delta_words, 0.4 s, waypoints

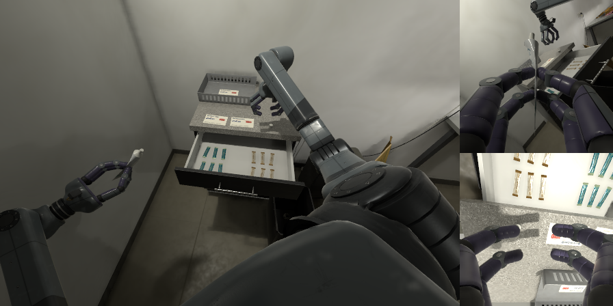R 173 561 753, -6 100 7, -100 -6 -2, 46, tips 22 -33 156, 22 32 156, -22 32 156, -22 -32 156. L -358 523 384, 67 1 74, 61 57 -56, 0, tips 22 7 175, 22 -11 176, -22 -9 175, -22 7 175. Camera 812, 0 75 66, 100 0 0

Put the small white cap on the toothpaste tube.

R right 48 down 66 away 42 tipaway 1 cw 5 tipright 4 open 1t500500500i500499500m500500500r500500500 L right 0 tipaway 0t500478488i500532482m500531482r500471483
